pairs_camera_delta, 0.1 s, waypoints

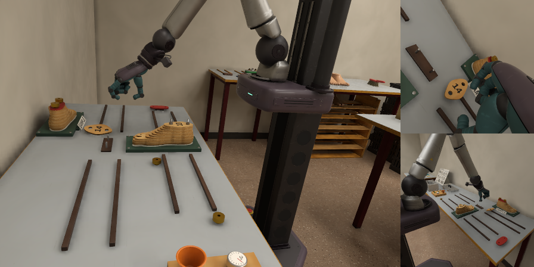R -253 -114 943, -21 85 49, -85 9 -52, 28, tips 16 17 107, 16 77 107, 6 43 74, -10 40 66, -22 39 60. Base. Camera 378, 10 -93 -35

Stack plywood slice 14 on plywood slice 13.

position x=-29 y=+10 z=+4 rotation rx=+1.0 ry=+8.9 rz=+4.2 grip=+1 thumb thumb_x=+0 thumb_y=+0 thumb_z=+0 index index_x=+0 index_y=+0 index_z=+0 middle middle_x=+0 middle_y=+0 middle_z=+0 ring ring_x=+0 ring_y=+0 ring_z=+0 little little_x=+0 little_y=+0 little_z=+0 | base forward=+1 left=+0 turn_left=+0.0
